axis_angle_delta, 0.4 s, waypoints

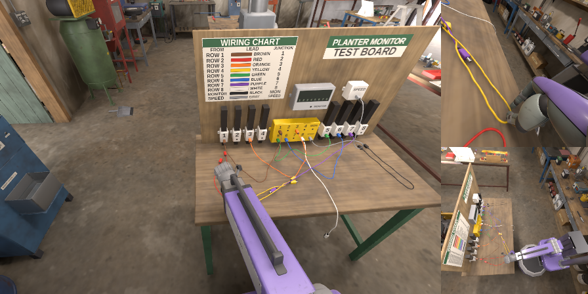R 495 -48 874, 12 -4 -99, -79 -61 -7, 0, tips 15 37 122, 16 59 122, 6 37 86, -8 32 78, -18 32 70. Base. Camera 37 155 1692, 73 -14 -67, -19 -98 0

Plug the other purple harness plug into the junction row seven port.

position: -0.3 1.2 -0.2; rotation: 0.81 0.58 0.08 0.2; thumb: -0.3 -0.4 0.1; index: 0.0 0.0 0.0; ring: 0.0 0.0 0.0; little: 0.0 0.0 0.1
